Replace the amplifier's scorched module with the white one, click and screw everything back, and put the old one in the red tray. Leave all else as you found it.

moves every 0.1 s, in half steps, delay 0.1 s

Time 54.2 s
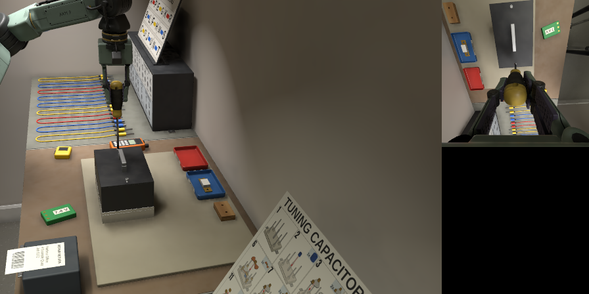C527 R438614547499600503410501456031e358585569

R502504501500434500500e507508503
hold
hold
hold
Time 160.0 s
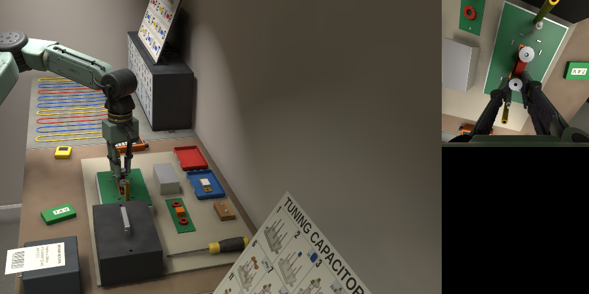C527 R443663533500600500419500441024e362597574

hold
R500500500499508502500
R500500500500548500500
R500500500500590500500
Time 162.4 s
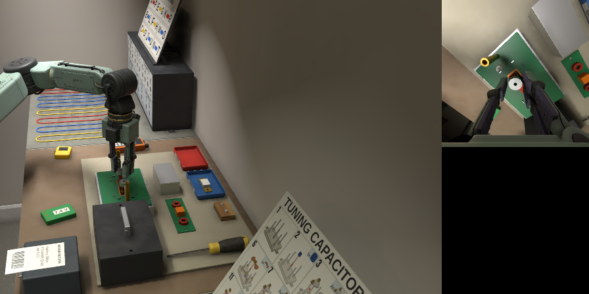C527 R443663533500600500582500443031e366615578

R502500501500616500500e499504502
R502500501500616500500e498490499
R500500500500612500500e500500500
R500500500498606499485
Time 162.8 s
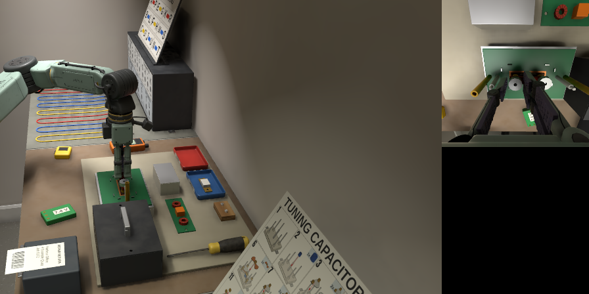C527 R443663533500600500520500402031e366615578

R500500500498568499500
R500500500500524500500
Re500494500
hold
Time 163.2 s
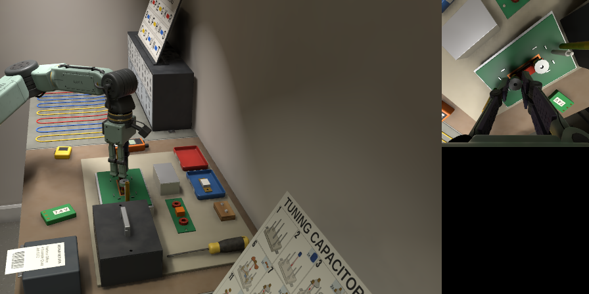C527 R443663533500600499470499405023e366618578

R500500500500500500500
hold
R500500500500500500490
R499500502500492500500
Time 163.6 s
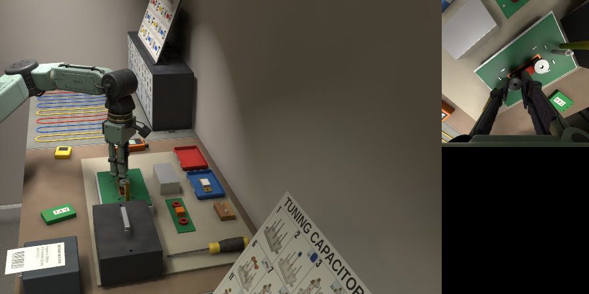C527 R443663533500600499470499405023e366618578

R499500502500450500500e497482497
R500500500502406501500
R500500500502386501500e493470497
R500500500500384500500e491468496
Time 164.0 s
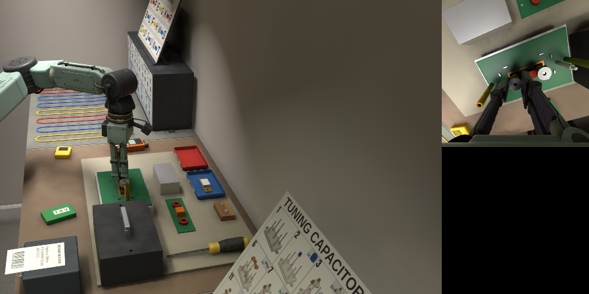C527 R443663533500600500516500401023e365614578

R500500500502382501500e491464496
R498500499502382501500e492462494
R498500499500382500500e493462491
R498500499499384502500
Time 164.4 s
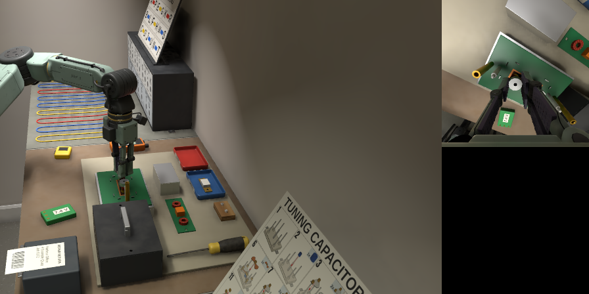C527 R443663533500600500586500450023e363606576

R498500499501380503500e496458489
R501500498501380503500e495450487
R501500498501384503500e501480494
R501500498499384502500
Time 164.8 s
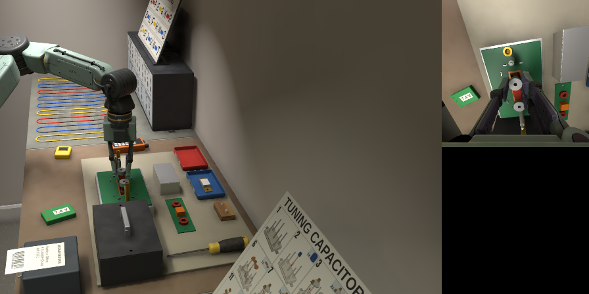C527 R443663533500600500597500526023e362599574

R501500498499382502500e503508503
R501500498500380500500
R501500498500382500500e502502501
R501500498500382500500e502506501
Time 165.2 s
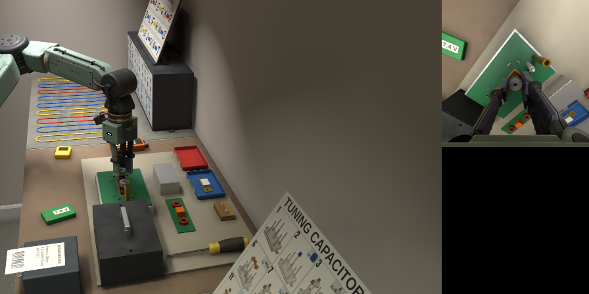C527 R443663533500600500531500595023e362599574

R503500499500384500500
R502500501500390500500e502504501
R502496501500430500500
R500492500500478500500
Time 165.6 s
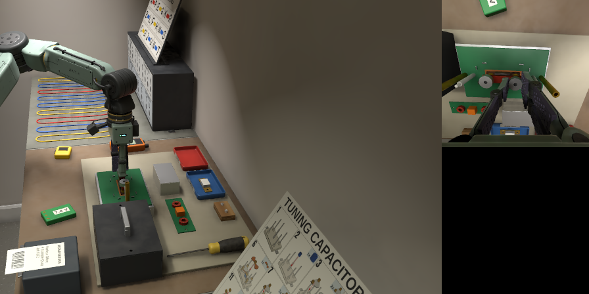C527 R443663533500600500452500588023e363599574

R500494500500496500500
R500498500
hold
hold
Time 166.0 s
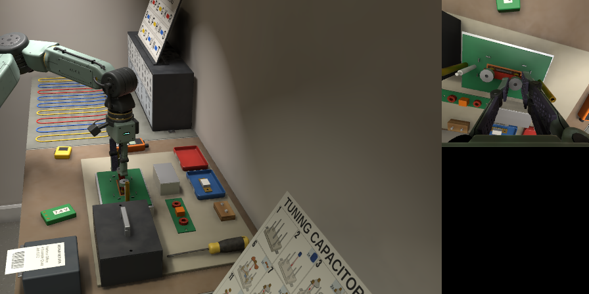C527 R443662533500600500448500585023e363599574

R500478500
R501456503500504500500
R504440511500522500500
R508438521500544500500
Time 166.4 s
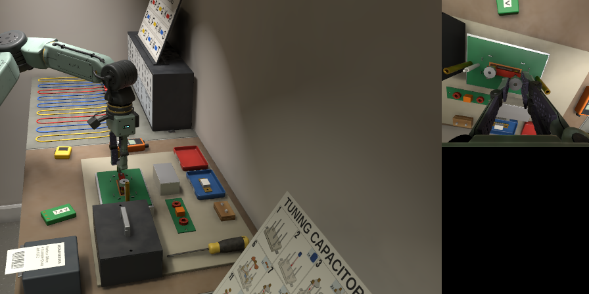C527 R443654534500600500454500589023e362597574

R514458534500572500500
R517486542500592500500e510536511
R519500547500600500500e510540511
R519502547500602500500e509532508
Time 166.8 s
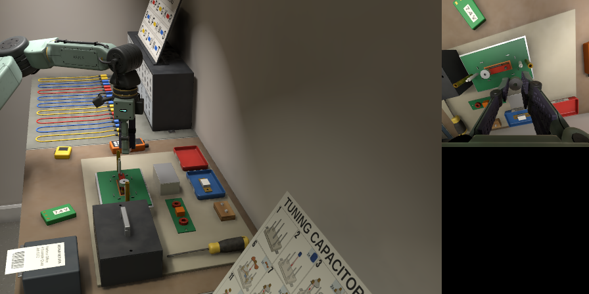C527 R446648542500600499515501599023e364604576

R517502547500604500500e504506502
R517500547501602498500e502502501
R517500547501600498500e501494498
R517500547501600498500e503498499
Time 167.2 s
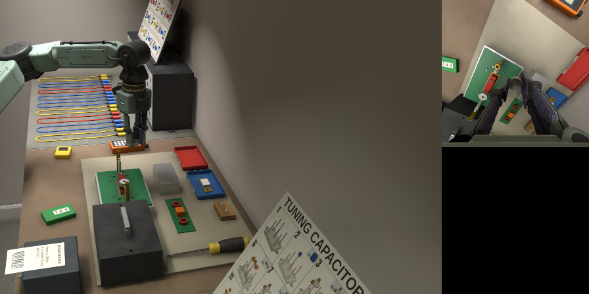C527 R450648552499600499580501561023e365605576

R517500547501602498500e506504501
R519500547501604498500e505494498
R517500547503602499500e510498498
R516502548503602499500e514516502
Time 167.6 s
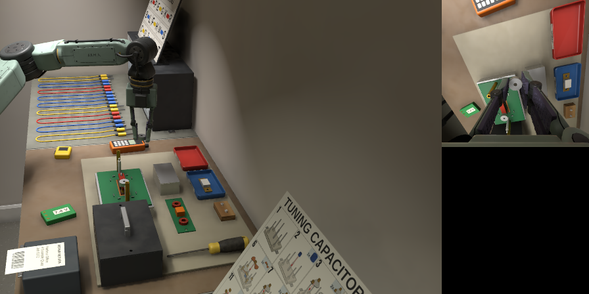C527 R454648563500600499599500488023e366605576

R516520544500596500500e513532506
R516542539500586500500e510538507
R509572524500554500500e500548509
R503592508501522498500e492550509
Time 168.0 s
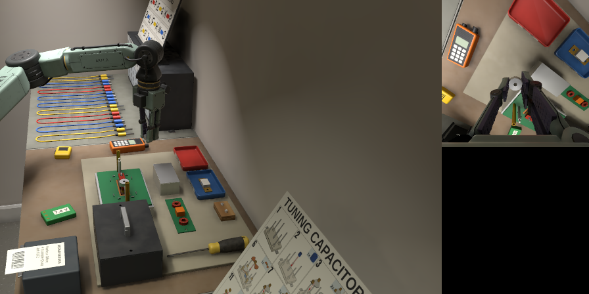C527 R457657571499600499576500435023e369614577

R499600502e492550508
R498594499e489546506
R499572497
R501542498
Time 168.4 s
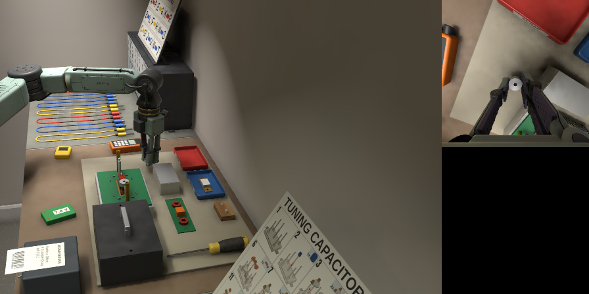C527 R457676571500600500574500432023e367622578

R500518500
hold
hold
R500502500499500502510
R500502500500500500508
